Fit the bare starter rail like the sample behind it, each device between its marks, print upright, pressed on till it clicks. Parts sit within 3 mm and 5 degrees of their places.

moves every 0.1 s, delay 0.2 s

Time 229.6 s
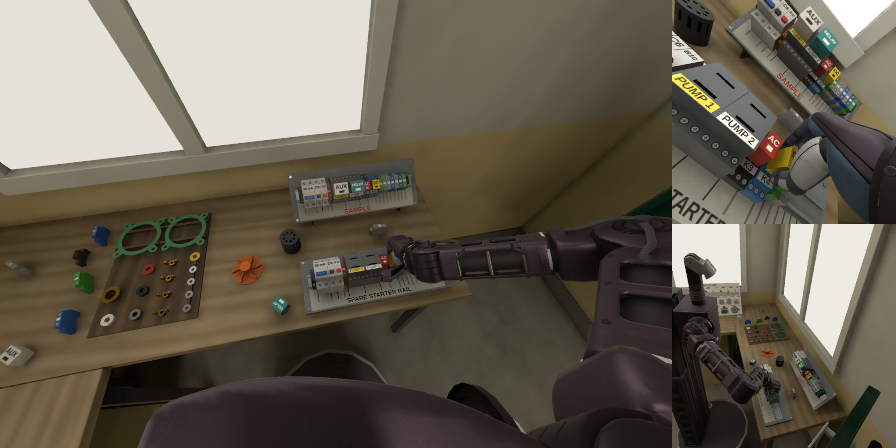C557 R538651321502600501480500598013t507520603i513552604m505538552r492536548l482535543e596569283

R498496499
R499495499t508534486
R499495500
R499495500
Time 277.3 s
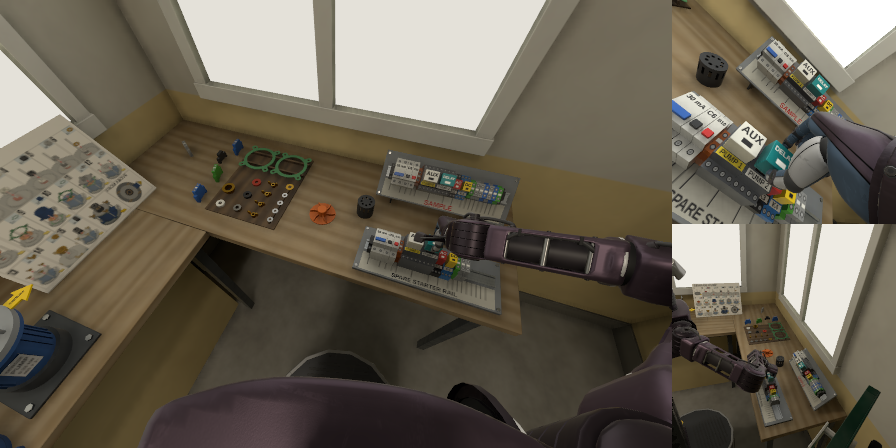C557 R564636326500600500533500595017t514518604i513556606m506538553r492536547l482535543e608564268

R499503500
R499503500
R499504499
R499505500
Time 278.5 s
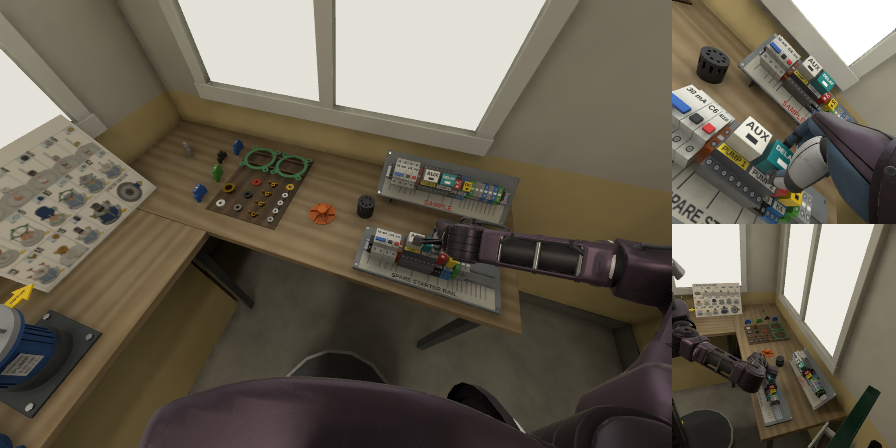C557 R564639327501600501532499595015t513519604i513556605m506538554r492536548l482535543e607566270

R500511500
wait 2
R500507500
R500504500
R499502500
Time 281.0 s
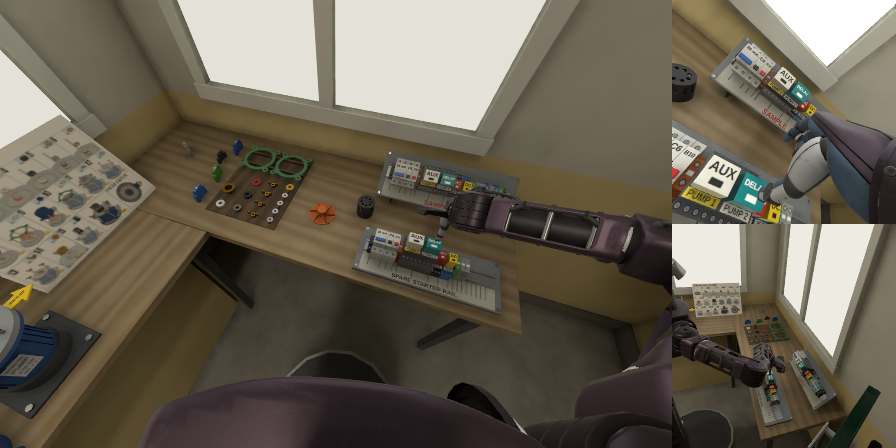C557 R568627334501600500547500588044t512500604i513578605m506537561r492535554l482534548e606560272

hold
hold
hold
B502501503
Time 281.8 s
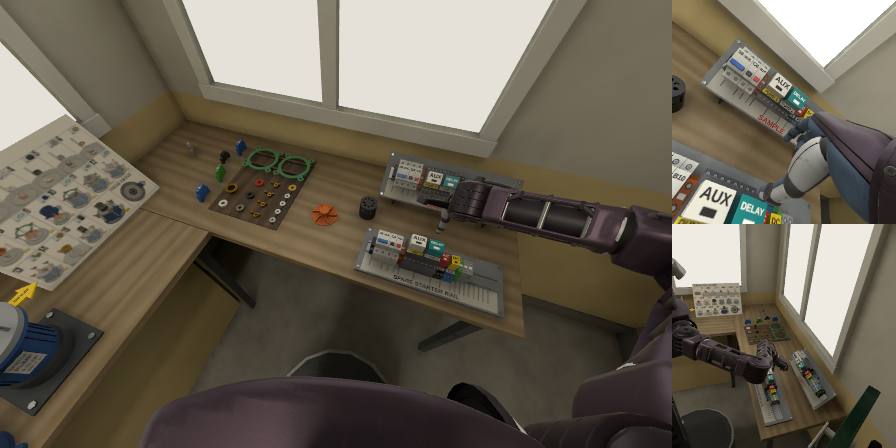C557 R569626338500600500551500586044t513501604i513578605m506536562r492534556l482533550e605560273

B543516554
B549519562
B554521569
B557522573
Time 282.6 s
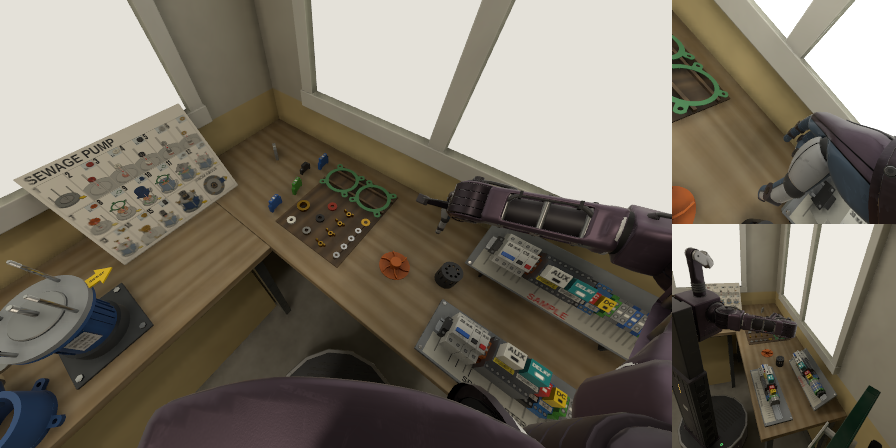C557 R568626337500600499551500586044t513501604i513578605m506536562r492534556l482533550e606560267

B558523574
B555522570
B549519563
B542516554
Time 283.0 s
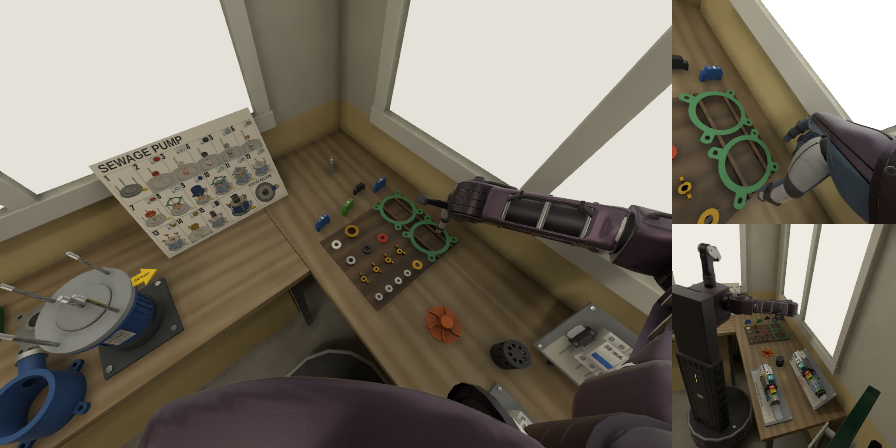C557 R568626337500600499551500586044t513501604i513578605m506536562r492534556l482533550e607560267

B536513546
B528510535
B518506523
R500499497 B509503513
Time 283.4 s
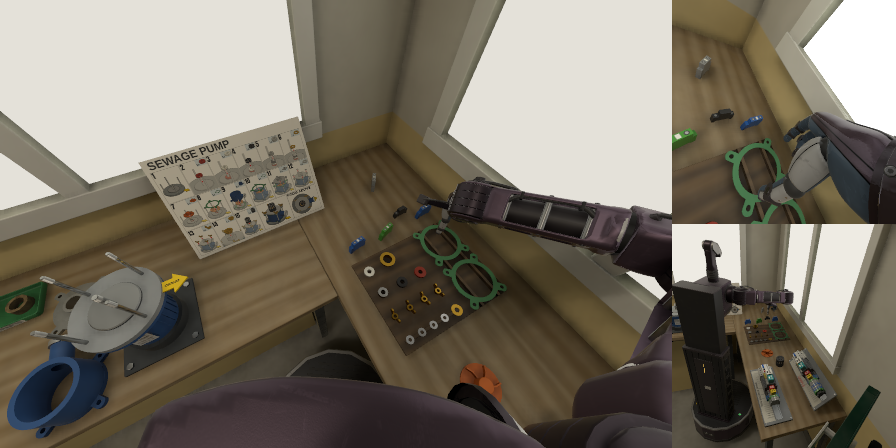C557 R569626337501600499551500586044t513501604i513578605m506536562r492534556l482533550e606560270

hold
hold
hold
hold
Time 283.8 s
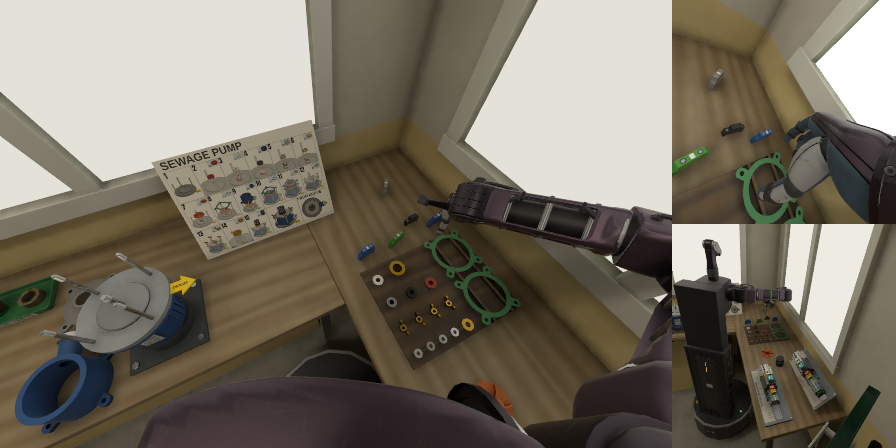C557 R569626337501600500551500586044t513501604i513578605m506536562r492534556l482533550e605560273

R499501502
R502506507500503500500
R506512513500506500500
R509518520500510500500
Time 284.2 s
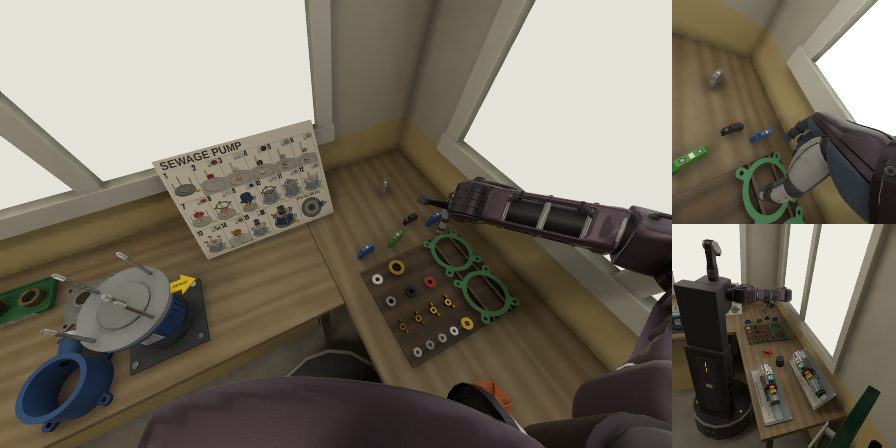C557 R569627337501600499551500586044t513501604i513578605m506536562r492534556l482533550e605560274

R511522525500514500500
R512524528501517500500
R512525529501518500500
R512525529501518499500
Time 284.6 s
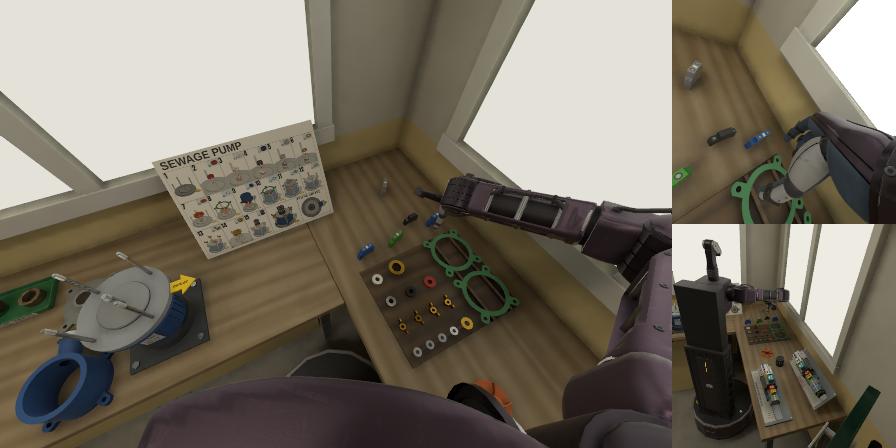C557 R573634346500600499564501577044t513501604i513578605m506536562r492534556l482533550e601564279

R512524528500517499500
R511523526500515500500e470514521
R510520522501512500500
R507517515501508499500
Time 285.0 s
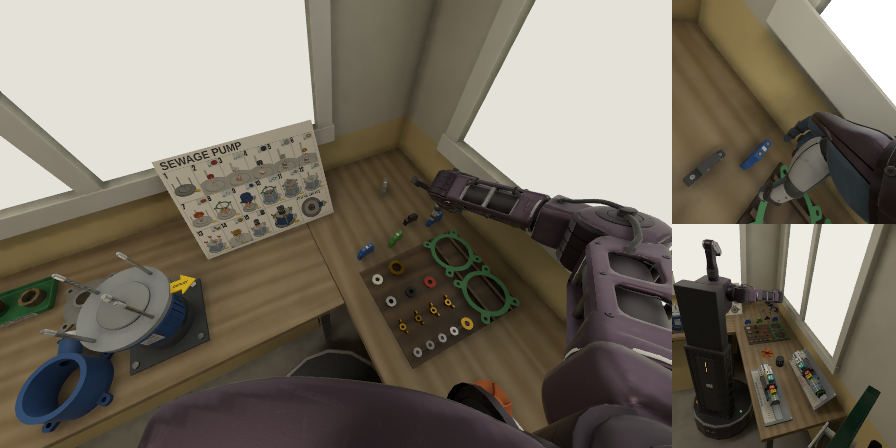C557 R578644357500600499580501560044t513501604i513578605m506536562r492534556l482533550e590571288

R503513507501505499500
R500508502
hold
hold
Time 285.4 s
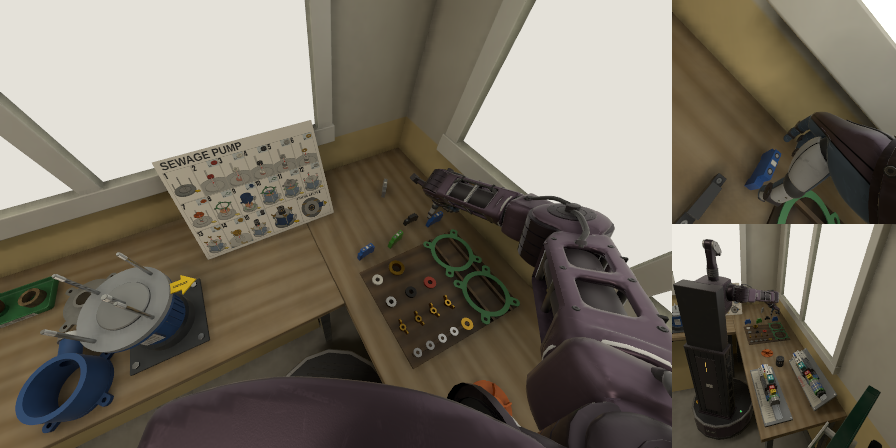C557 R581651363500600499586500551044t513501604i513578605m506536562r492534556l482533550e581576293

hold
hold
hold
R500499499
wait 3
R499506498
R499511498
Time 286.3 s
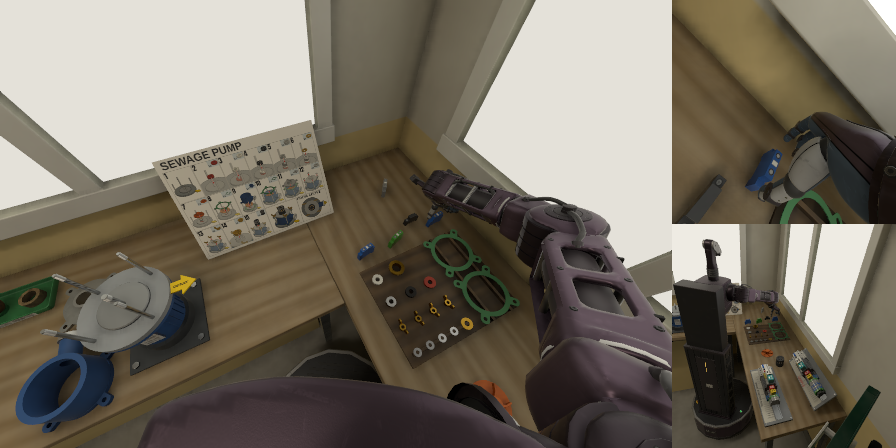C557 R581652363500600500586500551044t513501604i513578605m506536562r492534556l482533550e580577293

R499513498500501500500
R500509499
R499505499
hold
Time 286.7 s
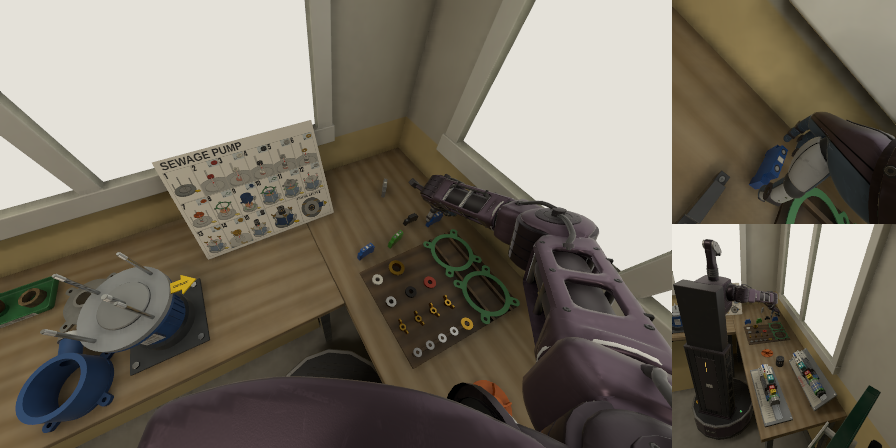C557 R581656363500600500586500550044t513501604i513578605m506536562r492534556l482533550e579579293

hold
hold
Rt500512500i500488500
hold
Rt500511500i500489500
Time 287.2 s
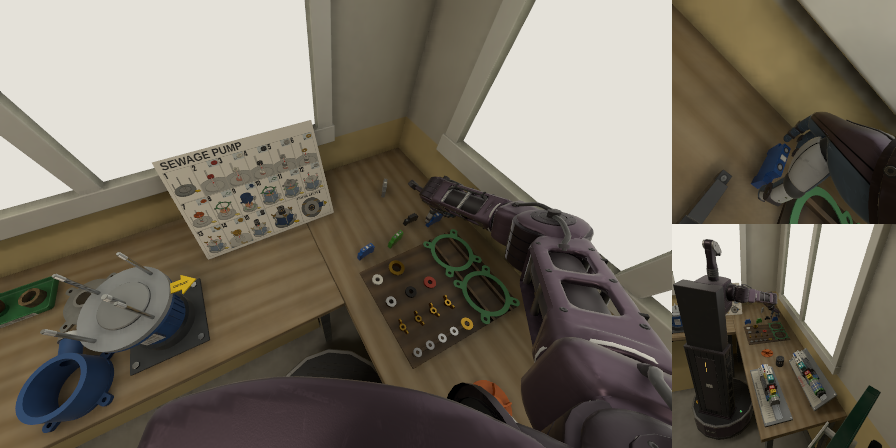C557 R581657363500600500586500550043t513501604i513578605m506536562r492534556l482533550e578580293

Rt500509500i500488500
Rt500509500i500489500
Rt500500499i500497500
Rt500507499i501492498m500500498r500500498l500500499
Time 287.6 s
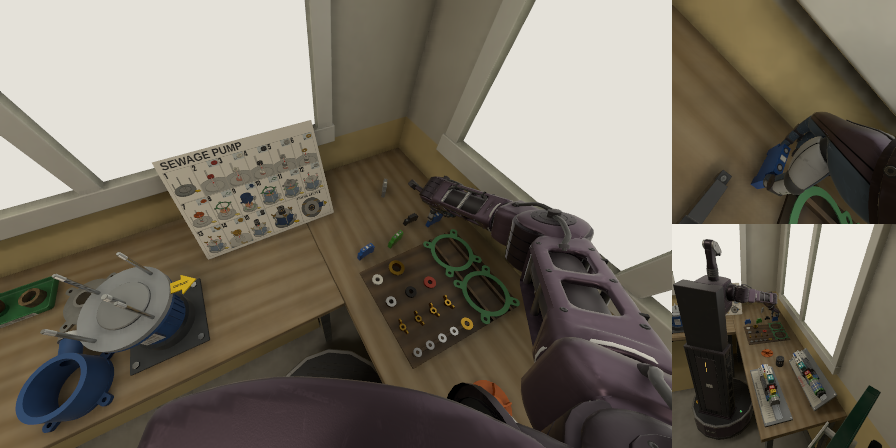C557 R581657363500600500586500550026t513512605i513565606m506536562r492534556l482533550e578580293

Rt501513498i502487497m500500497l500500498
R499493499t501514498i502486497r500500497
R499482498t501517497i502483496m500500497l501500498
R500469493500498500500m500500497r500500498l501501498
R501459486500496500500r500500498e532473487
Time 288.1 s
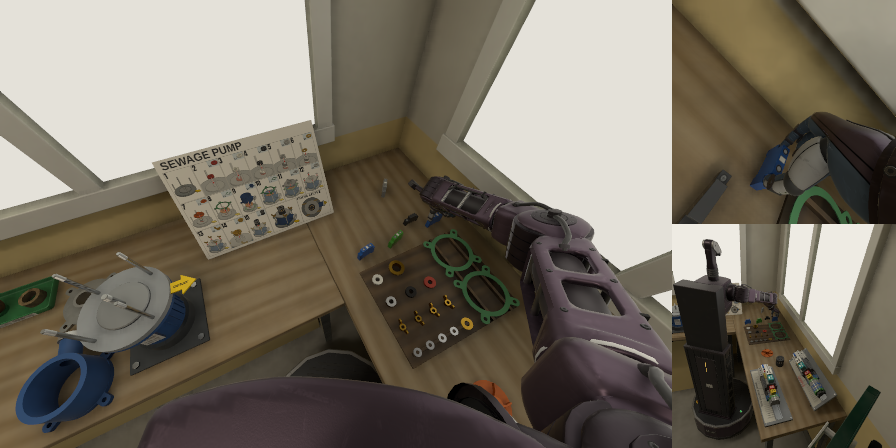C557 R581656362500600500586500550025t513513604i513563606m506536560r492534554l482533548e579580293

R503454477500493500500m500500497r500500498l500500498e539470479
R503451469500491500500e541467473
R503452466500490500500m500500497r500500498l500500498e538462471
R503455467500490500500e530457475
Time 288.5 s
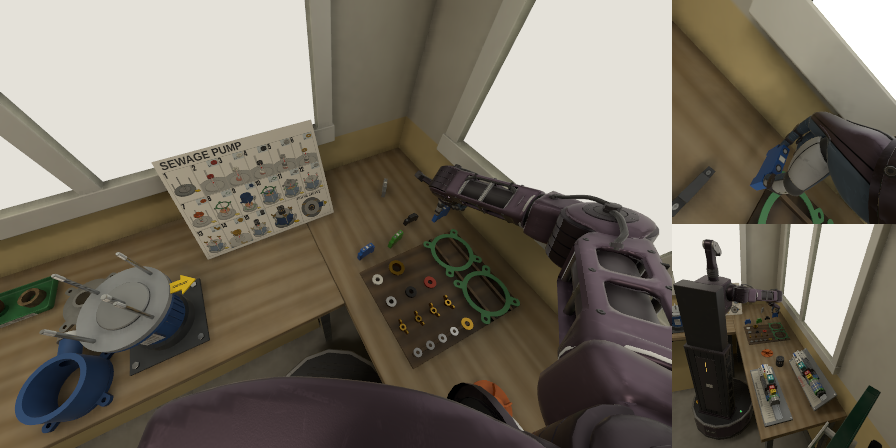C557 R582642358500600500584500555024t513513604i513564606m506536557r492534551l483533546e590570288

R502462472499492500500m500501498r500500498e523461477
R502469477499495500500e517471480
R501480484499497500500
R500490492r499501499l500501499
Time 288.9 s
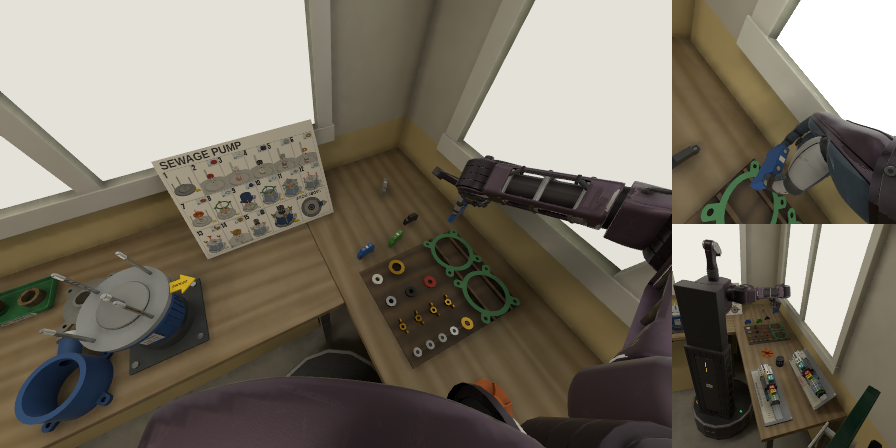C557 R583624346500600501576499565025t513513604i513564606m506537553r492534549l482533544e602555278

hold
hold
R499500500
Rr500501499l500501500
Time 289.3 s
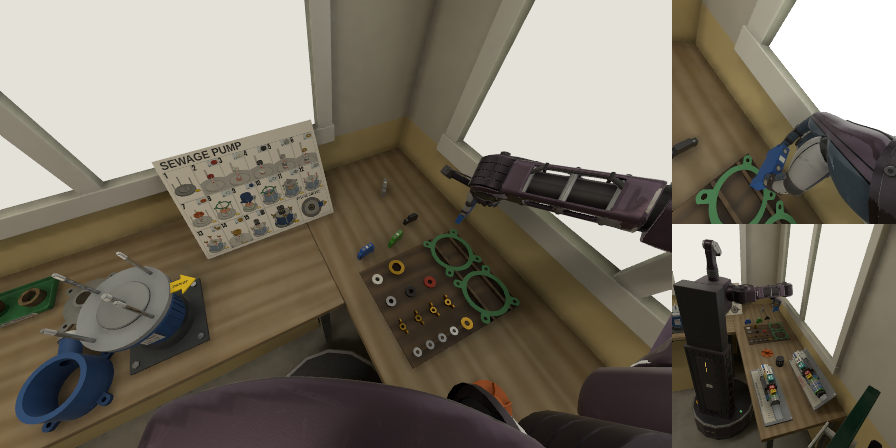C557 R584619342500600500574500567025t513513604i513564606m506537553r491534548l482534543e605551275

hold
B498500498
B491499491
B482498481
B473497471
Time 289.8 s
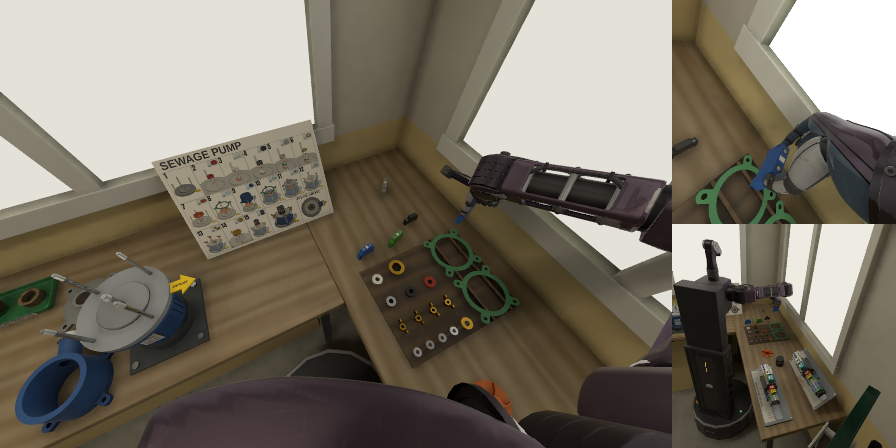C557 R584619342500600500574500567025t513513604i513564606m506537553r491535547l482535543e605551274

B464496462
B455495454
B448495447
B441495439
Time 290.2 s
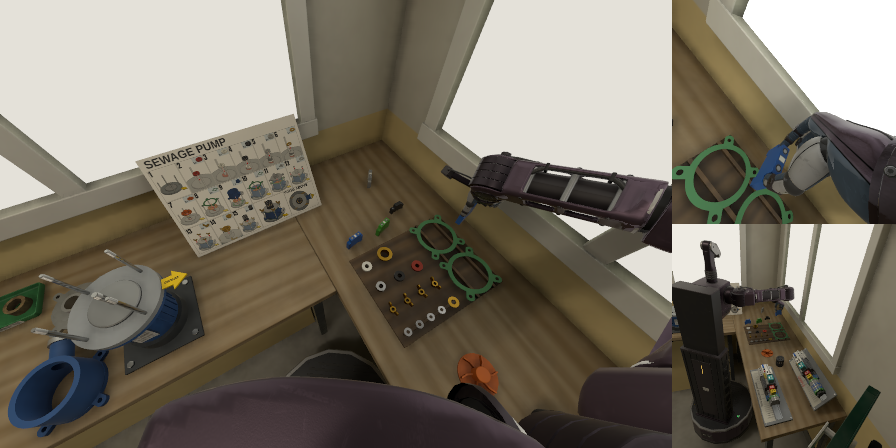C557 R584619341500600500574500567025t513513604i513564606m506537553r491535547l482535543e605551273

B437496434
B434496431
B430495427
B430495427
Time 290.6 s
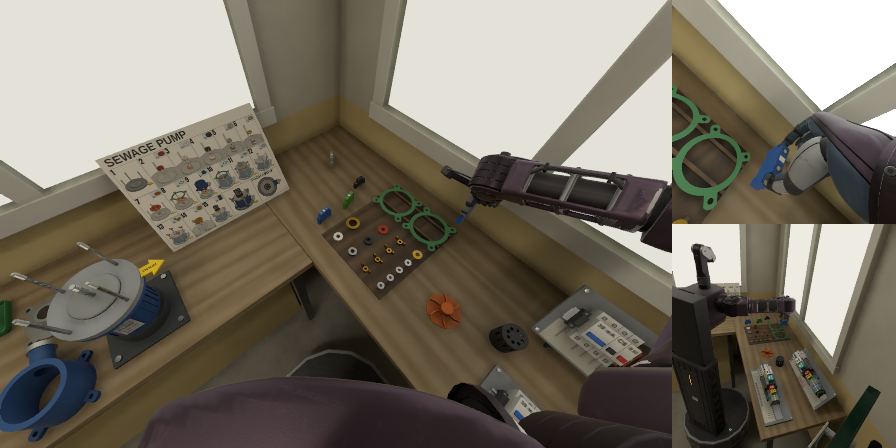C557 R583619341500600500574500567025t513513604i513564606m506537553r491535547l482535543e604551274

B431495427
B432495428
B435495432
B437496435
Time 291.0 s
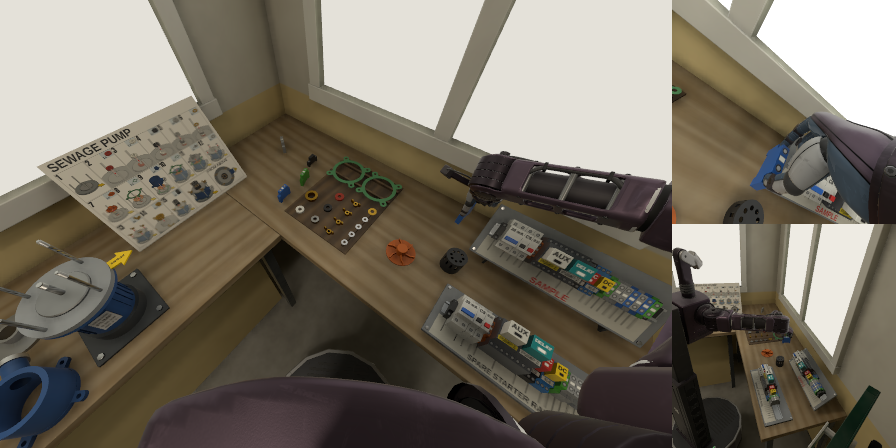C557 R583619342500600500574500567025t513513604i513564606m506537553r491535547l482535543e604551275

B444496442
B450496447
B458496456
B466496464
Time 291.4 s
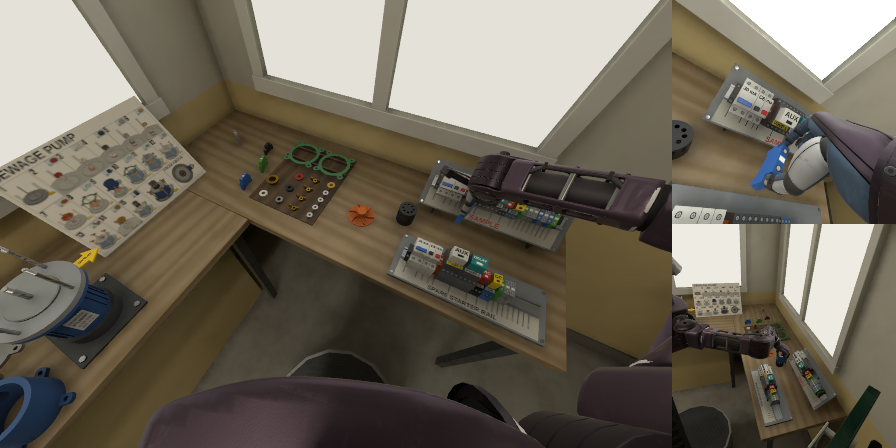C557 R583619342500600500574500567025t513513604i513564606m506537553r491535547l482535543e604551275

B475497474
B484498483
hold
hold
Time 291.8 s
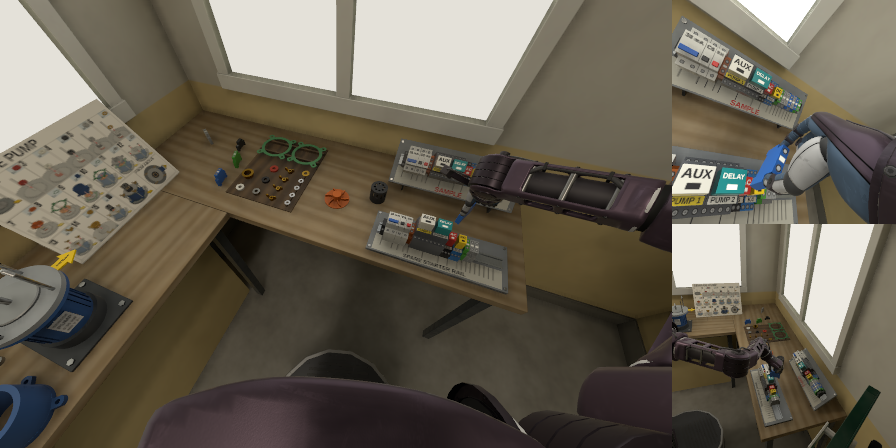C557 R583619342500600500574500567025t513513604i513564606m506537553r491535547l482535543e605551276

hold
hold
hold
hold
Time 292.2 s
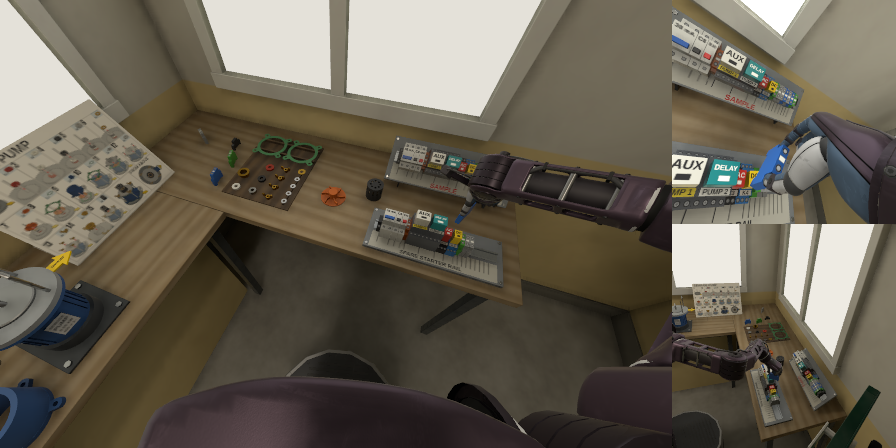C557 R584619341500600500574500567025t513513604i513564606m506537553r491535547l482535543e605551274

hold
hold
R506506497500497500500
R513513494500493500500
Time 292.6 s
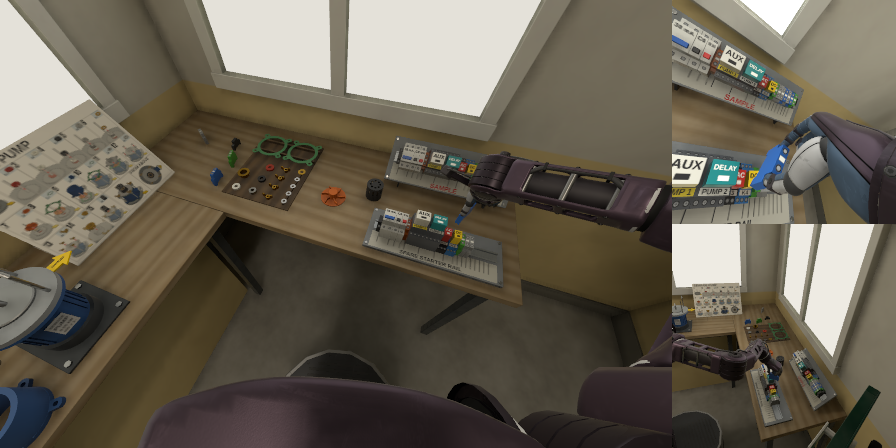C557 R584619342500600500574500567025t513513604i513564606m506537553r491535547l482535543e605551275

R520520490501489500500t499516497r500501499
R523522489501486501500
R525524489501483501500
R525524489501481501500
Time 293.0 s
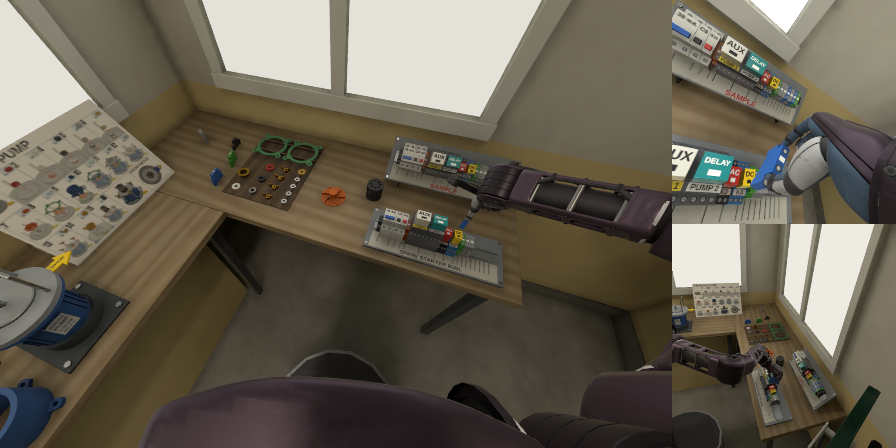C557 R588624340500600500568500573025t513513604i513564606m506537553r491535547l482535543e608553270

R525526489501481500500
R523528490501482500500t502515497
R517531492501485501500
R511531495501489501500e498509503
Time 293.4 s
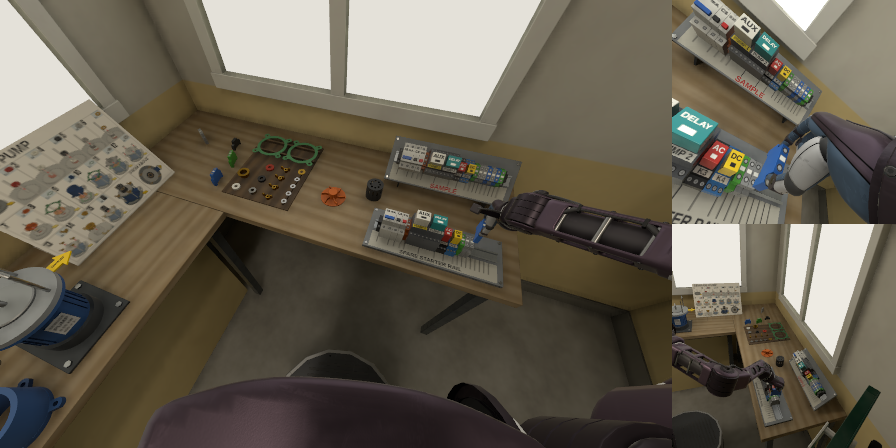C557 R598634336499600501548500588023t511514604i513561605m506537553r492536547l482535543e612556261

R505525497500494500500
R501516499
R499509500
R499505500501500500500
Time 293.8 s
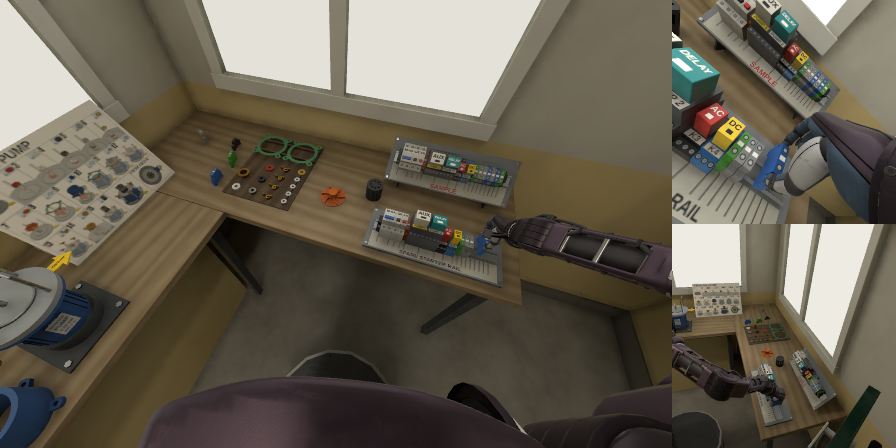C557 R604646333498600501533500594023t512514604i513561605m506537553r492536547l482535543e612560260

R499502500t502515498
R499501499
hold
hold
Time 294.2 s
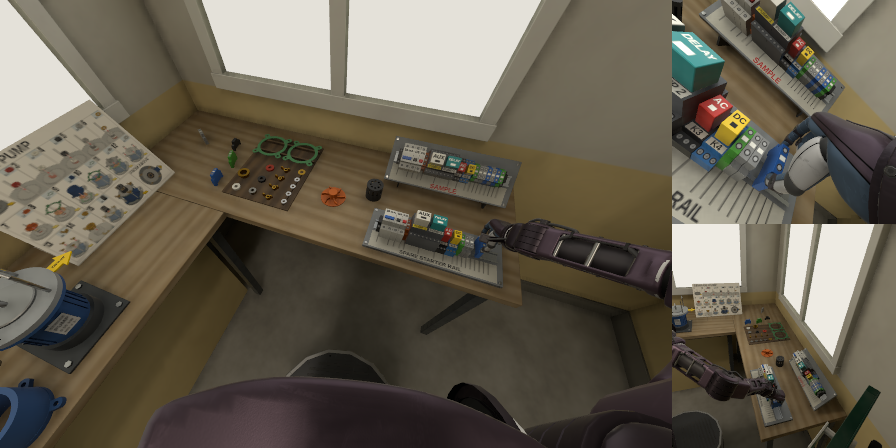C557 R604649333498600501533499594023t512514604i513561605m506537553r492536547l482535543e611562261

R499499500
hold
hold
Rt502516497
hold
R499499500
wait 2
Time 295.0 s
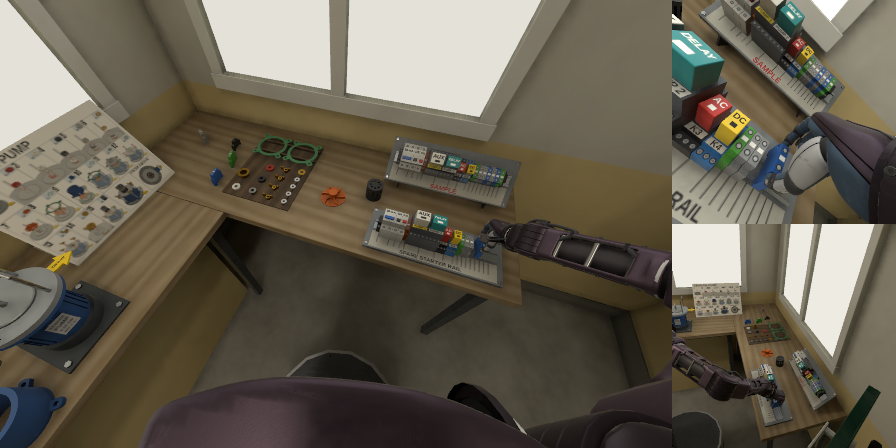C557 R604649333498600502533499594023t513514604i513561605m506537553r492536547l482535543e611562261

R496502501500501501500
R493504502500501502500
R492504502500502502500
R493504502500502502500
R495504501
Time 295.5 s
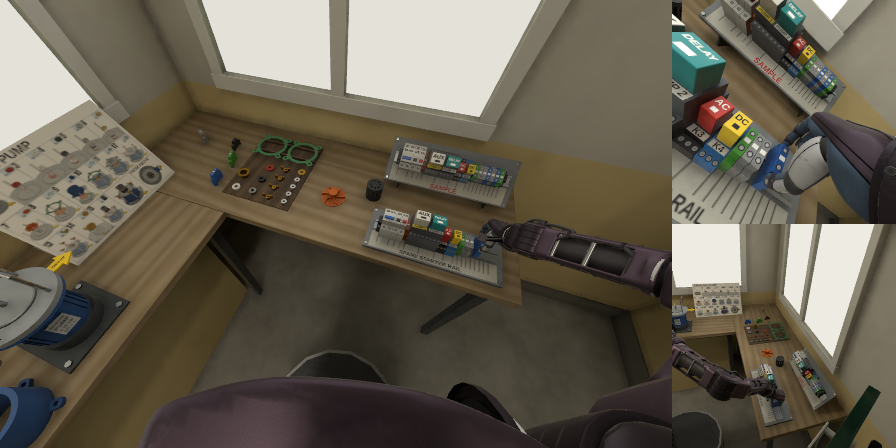C557 R603650334497600502533500594023t513514604i513561605m506537553r492536547l482535543e611562262

R497505500
R499506499
R499506499
R499505500
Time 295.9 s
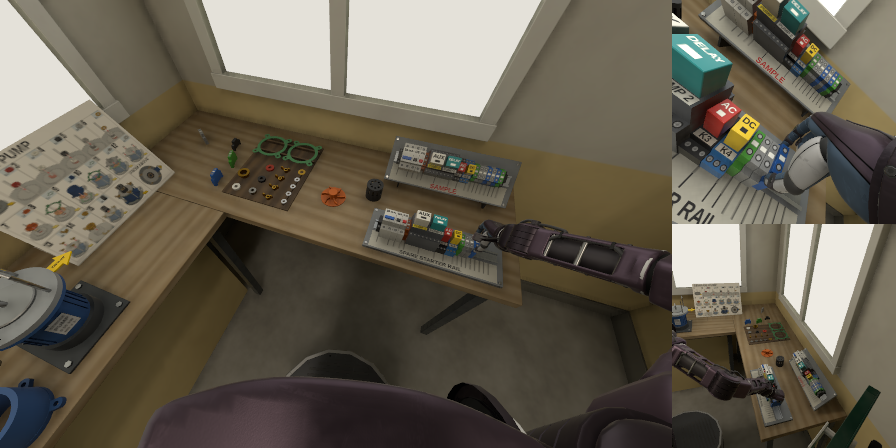C557 R601652335495600502535500594023t513514604i513561605m506537553r492536547l482535543e610564263

hold
hold
R500502500
hold
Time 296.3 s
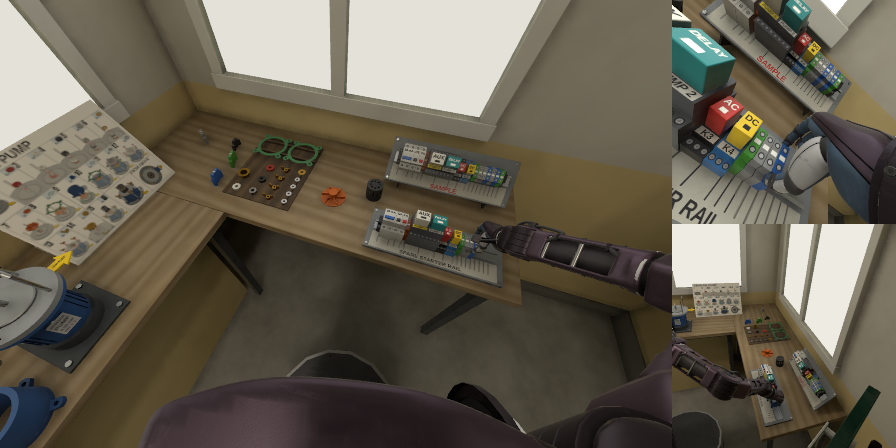C557 R601653335495600502535500594023t513514604i513561605m506537553r492536547l482535543e610565264

R500505501
R499508500
R499511500
R499513500500499500500t503517497i501487497
R499515500t501517497i501486497
R499517500
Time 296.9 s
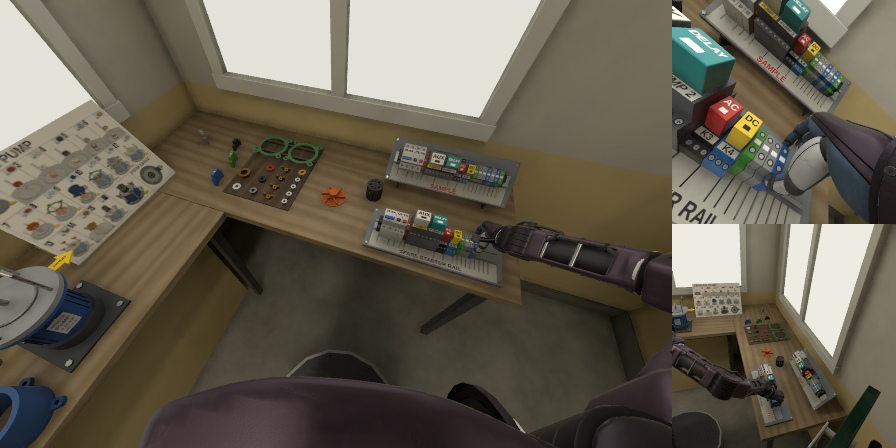C557 R602654336495600502535500594023t512513604i513560605m506537553r492536547l482535543e610565265

hold
R500516500
R500512500
R500507499
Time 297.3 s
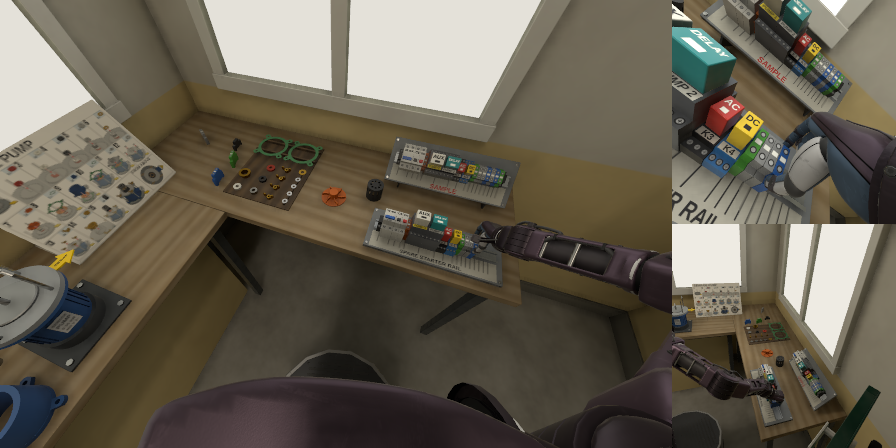C557 R602654337494600503535499594024t511512604i512560605m506537553r492536547l482535543e610566266

R500503499
R500500499
R500499499
R500498500
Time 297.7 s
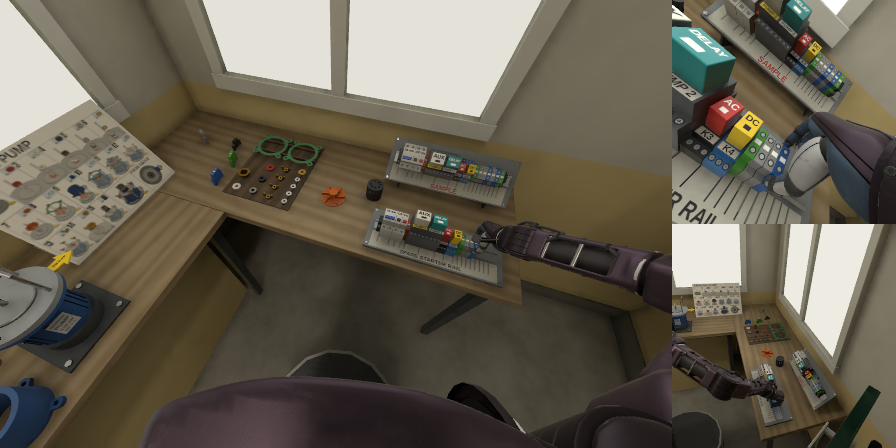C557 R601653335494600502535500594024t512512604i512560605m506537553r492536547l482535543e610565264

hold
R499498500
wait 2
R499499500t501513499i502489498
R499500501t500504500i500496500
Rt500499500i500501500
R498497500t500497500i500504500
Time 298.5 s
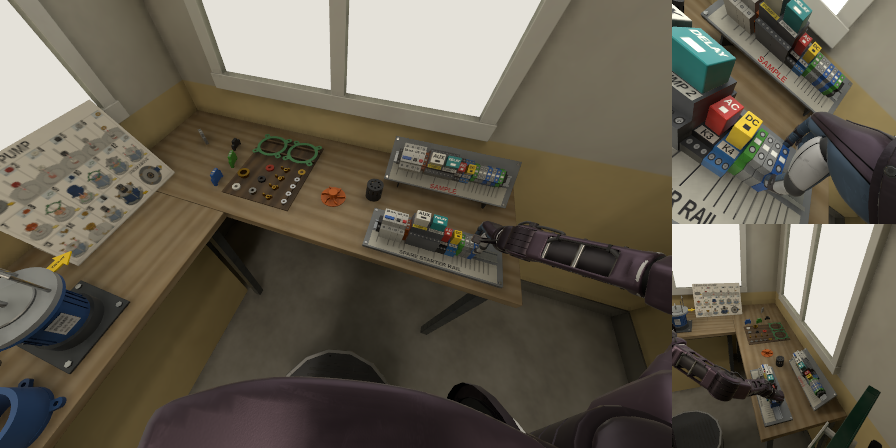C557 R601653335495600502534500594024t512513604i512560605m506537553r492536547l482535543e610565263

R498489498t500496500i500506500
R497478495t501486499i500517500m500499504r500499503l500498502
R493466489t501490500i500514500m500499506l500499502
R489459483t500495500m500499506r500498506l500499505e512478475
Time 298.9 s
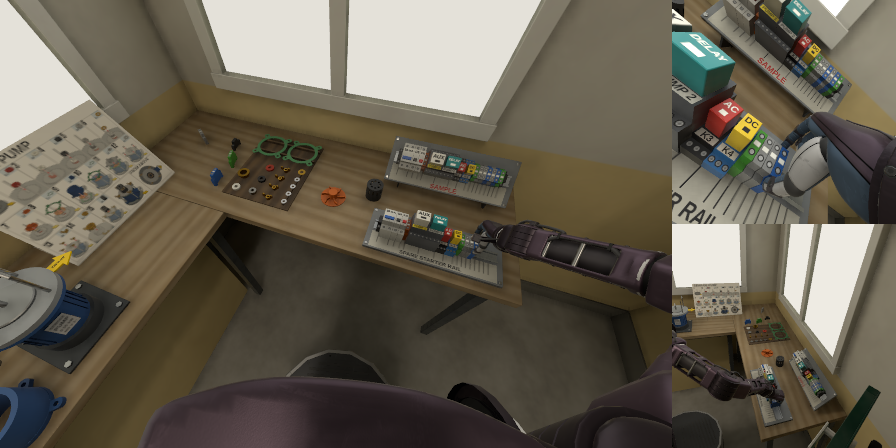C557 R601652335495600502534500594029t512509605i512564605m506537553r492536547l482535543e610564263

R487456480m500500505r500499503l500500503
R487458480t500501500
R489465483m500500502r500500502l500500501
R492474488l500500501
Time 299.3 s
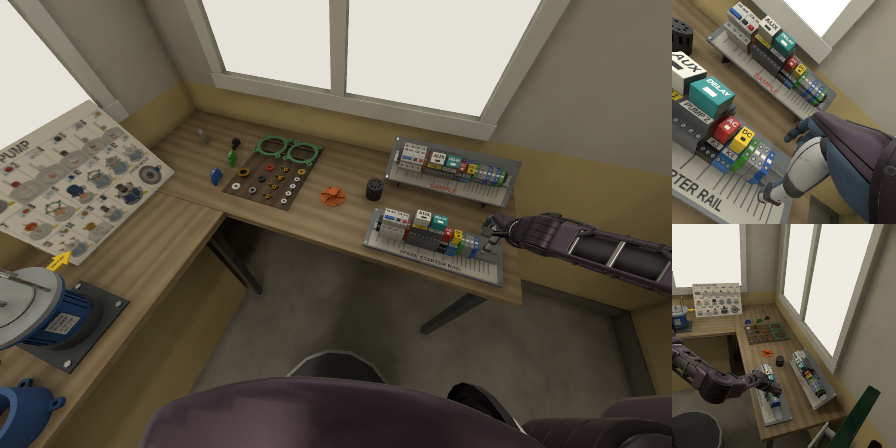C557 R598636330495600502535500594044t512500605i512577605m506536560r492534552l482534547e614556254

R495486494l500500501
Rm500500501r500500502l501500501
hold
hold
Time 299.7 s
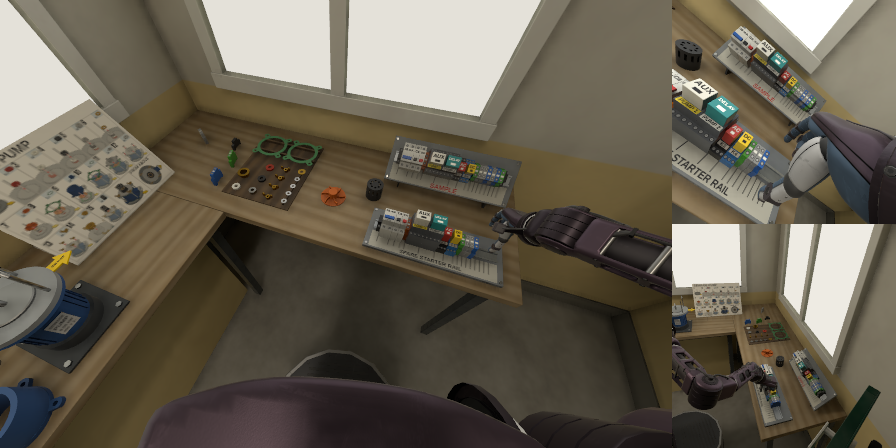C557 R595625324495600502535500594044t513500604i512577605m506536562r492534554l481534548e616554246

Rl500499501
hold
B503500504
B507500511
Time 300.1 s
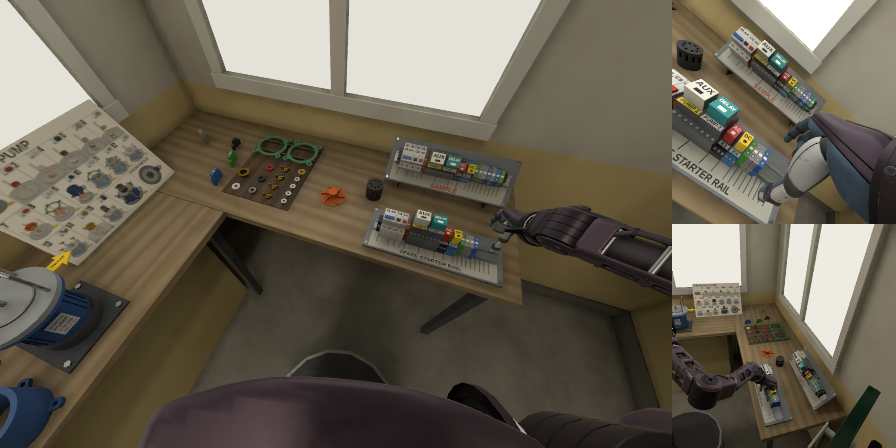C557 R595625324495600502534500594044t513500604i512577605m506536562r492534555l482533550e616554246

R499500501 B512500519
B516500528
B521501536
R499500501 B526501543
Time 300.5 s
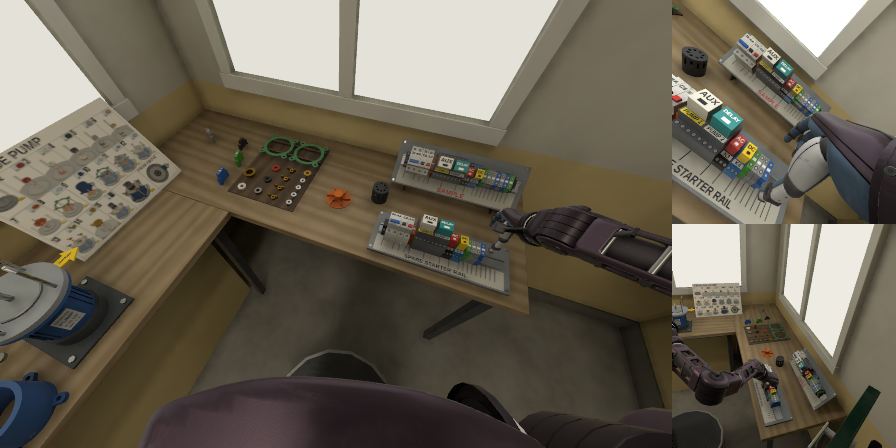C557 R595625324495600502534500594044t513500604i512577605m506536562r492534555l482533550e616554244

B530501549
B534502556
B537502562
B540502567
